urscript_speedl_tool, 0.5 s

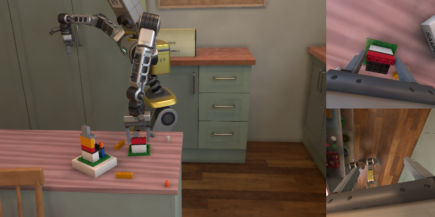R -578 421 2053, 0 100 0, -31 0 95, 110. L -124 657 1345, 0 100 0, -100 0 -4, 71. Base. Camera 725, -1 36 93, 100 3 0

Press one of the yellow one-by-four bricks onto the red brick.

speedl(in_tool([0.000, 0.000, 0.000, 0.00, 0.00, 0.00]), a=5) # right
rq_move(0) # right
speedl(in_tool([0.002, 0.001, -0.034, 0.00, 0.00, 0.00]), a=5) # left
rq_move(89) # left
set_base([0.000, 0.000, 0.000])
